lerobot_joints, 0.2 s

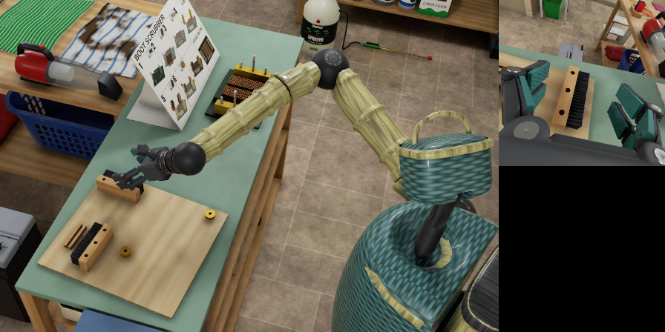R joints 108 18 77 103 49 63 84, 835 178 120, 79 26 -56, 31 -95 0, 94. Torso joints 491. Camera -99 867 1417, 40 -53 -75, -76 -65 5
{"j1.pos": 108.3, "j2.pos": 17.7, "j3.pos": 77.1, "j4.pos": 103.2, "j5.pos": 48.7, "j6.pos": 62.6, "j7.pos": 84.0, "grip.pos": 84, "t1.pos": 490.6}

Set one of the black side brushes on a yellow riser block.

{"j1.pos": 108.1, "j2.pos": 17.2, "j3.pos": 77.1, "j4.pos": 102.9, "j5.pos": 48.4, "j6.pos": 62.6, "j7.pos": 84.2, "grip.pos": 84, "t1.pos": 490.7}
